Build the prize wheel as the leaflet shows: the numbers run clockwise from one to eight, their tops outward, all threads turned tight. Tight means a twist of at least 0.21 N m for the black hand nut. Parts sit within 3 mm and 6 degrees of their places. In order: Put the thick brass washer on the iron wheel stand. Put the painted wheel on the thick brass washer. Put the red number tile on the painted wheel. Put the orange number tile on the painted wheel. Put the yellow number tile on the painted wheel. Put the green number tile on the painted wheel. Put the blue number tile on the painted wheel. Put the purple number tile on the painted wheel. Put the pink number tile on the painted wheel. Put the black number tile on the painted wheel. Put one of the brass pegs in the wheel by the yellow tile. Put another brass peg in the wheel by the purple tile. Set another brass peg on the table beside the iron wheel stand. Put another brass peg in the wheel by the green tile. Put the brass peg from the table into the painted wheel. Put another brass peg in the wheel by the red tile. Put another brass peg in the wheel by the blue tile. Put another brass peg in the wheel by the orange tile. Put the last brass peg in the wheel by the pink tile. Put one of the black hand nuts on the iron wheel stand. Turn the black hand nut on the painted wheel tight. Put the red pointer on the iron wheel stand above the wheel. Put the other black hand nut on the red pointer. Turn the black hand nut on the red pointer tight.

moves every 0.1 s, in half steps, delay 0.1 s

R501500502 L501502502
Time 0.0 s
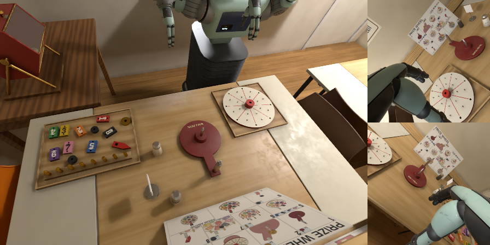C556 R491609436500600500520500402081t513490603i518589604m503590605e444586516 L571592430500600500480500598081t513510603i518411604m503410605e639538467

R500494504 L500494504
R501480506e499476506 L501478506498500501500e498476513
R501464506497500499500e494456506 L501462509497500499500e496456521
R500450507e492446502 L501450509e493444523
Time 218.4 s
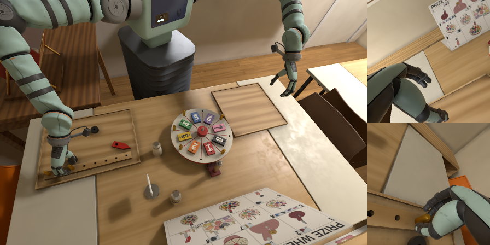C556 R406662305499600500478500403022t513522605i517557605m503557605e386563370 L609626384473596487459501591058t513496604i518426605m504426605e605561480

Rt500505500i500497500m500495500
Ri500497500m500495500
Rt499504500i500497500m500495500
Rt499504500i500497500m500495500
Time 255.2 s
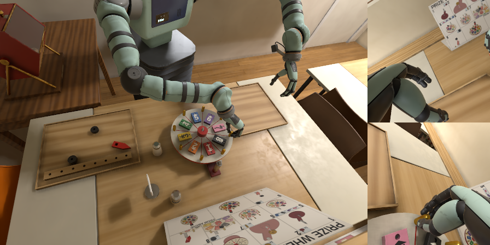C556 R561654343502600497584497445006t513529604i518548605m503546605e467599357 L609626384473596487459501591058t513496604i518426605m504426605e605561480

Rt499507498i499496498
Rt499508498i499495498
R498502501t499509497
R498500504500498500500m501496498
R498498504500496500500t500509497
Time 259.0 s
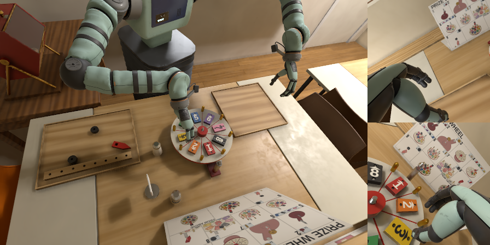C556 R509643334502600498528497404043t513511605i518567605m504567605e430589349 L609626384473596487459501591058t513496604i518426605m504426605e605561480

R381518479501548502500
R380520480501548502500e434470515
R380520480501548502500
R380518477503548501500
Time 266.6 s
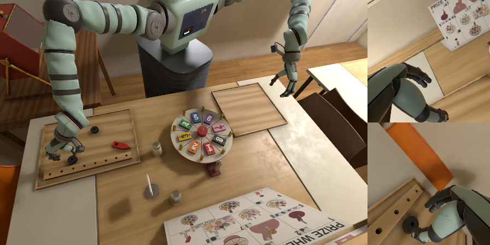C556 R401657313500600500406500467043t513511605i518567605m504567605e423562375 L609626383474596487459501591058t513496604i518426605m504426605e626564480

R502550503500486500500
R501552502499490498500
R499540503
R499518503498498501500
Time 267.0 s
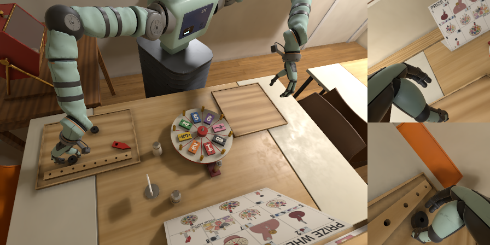C556 R401666313500600500409500459043t513511605i518567605m504567605e422567373 L609626383474596487459501591058t513496604i518426605m504426605e626564480

hold
hold
hold
Rt500505500i500495500m500495500
hold
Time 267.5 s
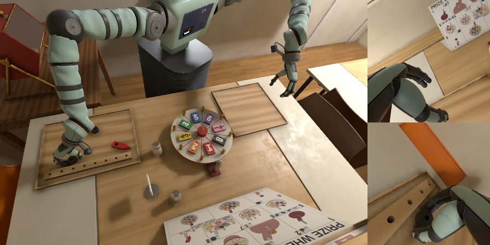C556 R401668314500600500409500458043t513511605i518567605m504567605e422569372 L609626383474596487459501591058t513496604i518426605m504426605e626564480

Rt500505500i500495500m500495500
Rt500505500i500495500m500495500
Rt500504500i500495500m500495500
Rt500504500i500495500m500495500
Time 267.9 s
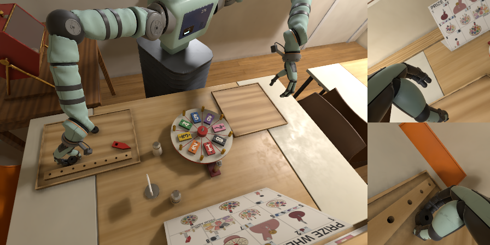C556 R401668314500600500409500458032t513517605i518561605m504561605e422569372 L609626383474596487459501591058t513496604i518426605m504426605e626564480

Rt500505500i500495500m500494500
Rt500501500i500499500m500499500
Rt500510498i500495499m500497499
Rt501520494i499489496m500494497
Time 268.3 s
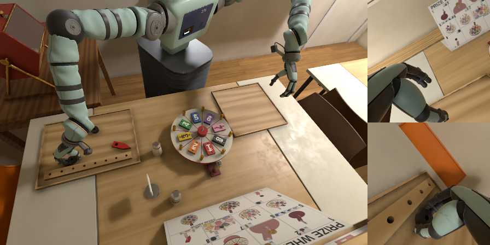C556 R401668314500600500409500458027t513518605i518558606m504558606e422569372 L609626383474596487459501591058t513496604i518426605m504426605e626564480

Rt502528490i499483494m500491496
Rm500491496
Rt503527490i500482494m500489496
hold
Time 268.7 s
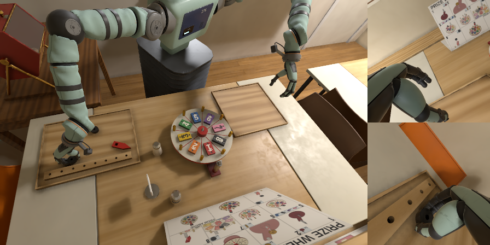C556 R401668314500600500409500458024t513521604i517557605m503557605e422569372 L609626383474596487459501591058t513496604i518426605m504426605e626564480

hold
hold
R499490503
R499482503
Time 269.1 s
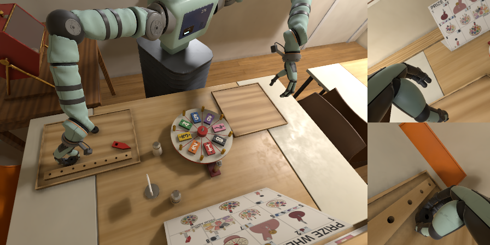C556 R401668314500600500409500458023t513521604i519557605m503556605e422569372 L609626383474596487459501591058t513496604i518426605m504426605e626564480

R501486502
R501496502
hold
hold
hold
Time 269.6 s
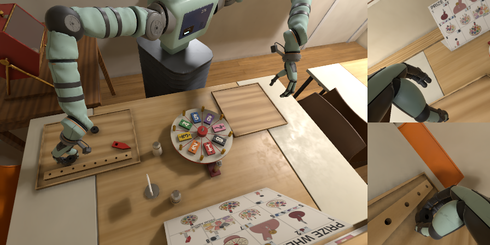C556 R401666314500600500409500458023t513521604i519557605m503556605e423567373 L609626383474596487459501591058t513496604i518426605m504426605e626564480

hold
hold
Re493504504
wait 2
Re494502506
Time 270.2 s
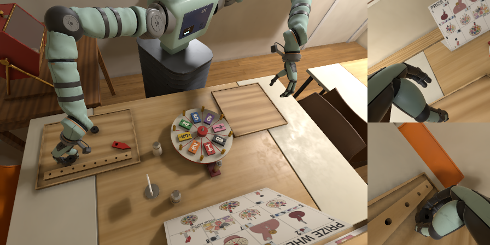C556 R401666314500600500409500458023t513521604i519557605m503556605e422567374 L609626383473596487459501591058t513496604i518426605m504426605e626564480

hold
Re493504507
hold
Re493506504
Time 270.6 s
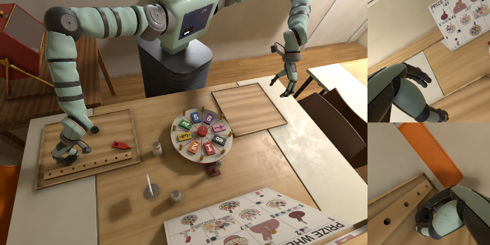C556 R401666313500600499409500458023t513521604i519557605m503556605e420568375 L609626383473596487459501591058t513496604i518426605m504426605e626564480

hold
Re491508508
hold
R501500502e489510509
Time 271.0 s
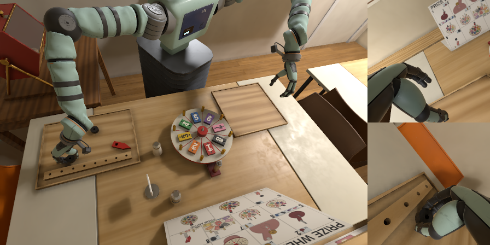C556 R401666314500600500409500458023t513521604i519557605m503556605e419569376 L609627383473596487459501591058t513496604i518426605m504426605e626564480

Re489508509
hold
hold
hold
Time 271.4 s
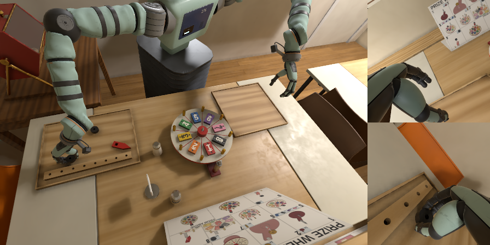C556 R401666314500600500409499458023t513521604i519557605m503556605e417571377 L608626383474596487459501591058t513496604i518426605m504426605e626564480

hold
R519486507500484500500
R540470511500466500500e469488545
R562466516499448498500e475476544
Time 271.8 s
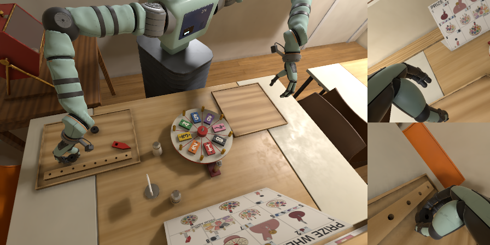C556 R404664314500600500413500451023t513521604i519557605m503556605e415571380 L609627383473596487459501591058t513496604i518426605m504426605e626564480

R579472522500432500500e481470542
R590476524500422500500e483476541
R595480524500418500500i498481493m502491497e482484539
R595480524502418499500e484488536
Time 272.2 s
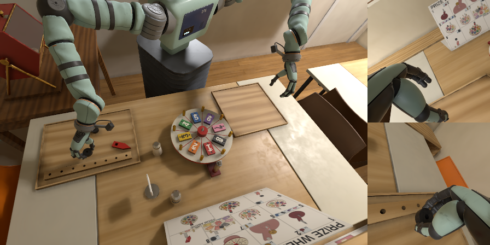C556 R422657318499600500449499414023t513521604i519557605m503556605e411566389 L609627383473596487459501591058t513496604i518426605m504426605e626564480

R596480526502418499500
R594482527501418497500
R593482525501418497500
R593482525502418499500
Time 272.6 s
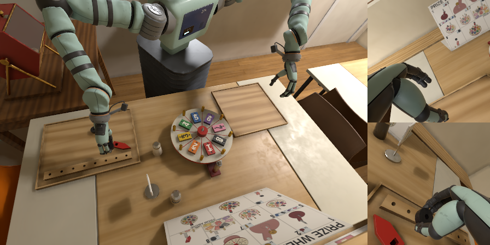C556 R442653324499600500507500400023t513521604i519557605m504557605e409563394 L609626383473596487459501591058t513496604i518426605m504426605e626564480

R591482526502422499500e528468476
R576486521501434497500e534466472
R559490515501450497500e532474471
R551494513502458499500
